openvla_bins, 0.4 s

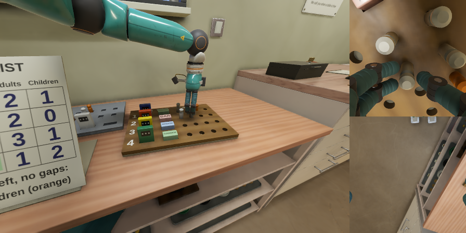R 284 -161 -189, 0 86 51, -70 -36 62, 126, tips 0 -75 146, 12 74 147, -12 74 147. L 71 -30 488, 1 86 51, 30 -48 82, 20, tips 0 19 145, 12 -18 146, -12 -18 147. Base. Head 46 30. Camera 1059, 0 -86 -51

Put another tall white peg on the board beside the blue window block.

128 128 128 128 128 128 255 128 128 128 128 128 128 128 128 128 93 91 109 128 127 127 43 128 129 128 128 128 128 128 128 128 128 128 128 128 128
